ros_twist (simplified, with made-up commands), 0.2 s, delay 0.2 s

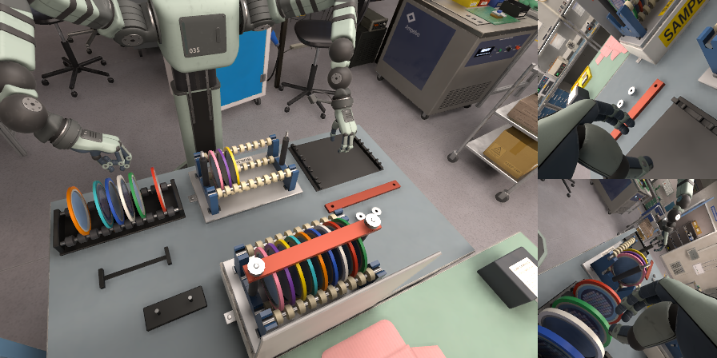R 497 -334 194, 14 4 -99, 2 100 4, 11, tips 13 27 104, 20 51 105, 6 51 105, -8 34 55. L 552 296 118, 0 0 -100, -100 0 0, 41, tips 12 -13 104, 20 -66 105, 5 -66 105, -8 -34 55. Base. Camera 1041 -228 734, -55 32 -77, 41 91 9

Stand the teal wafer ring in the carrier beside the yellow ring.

right_twist: {linear: {x: 0.003, y: -0.083, z: -0.062}, angular: {x: -0.01, y: 0.00, z: -0.01}}
right_gripper: {position: 0.012}
right_thumb: {thumb_x: 0.000, thumb_y: 0.000, thumb_z: 0.000}
right_index: {index_x: 0.000, index_y: 0.000, index_z: 0.000}
right_middle: {middle_x: 0.000, middle_y: 0.000, middle_z: 0.000}
right_ring: {ring_x: 0.000, ring_y: 0.000, ring_z: 0.000}
left_twist: {linear: {x: 0.001, y: -0.002, z: 0.000}, angular: {x: 0.00, y: 0.00, z: 0.00}}
left_gripper: {position: 0.042}
left_thumb: {thumb_x: 0.000, thumb_y: 0.000, thumb_z: 0.000}
left_index: {index_x: 0.000, index_y: 0.000, index_z: 0.000}
left_middle: {middle_x: 0.000, middle_y: 0.000, middle_z: 0.000}
left_ring: {ring_x: 0.000, ring_y: 0.000, ring_z: 0.000}
cmd_vel: {linear: {x: 0.000, y: 0.000}, angular: {z: 0.00}}
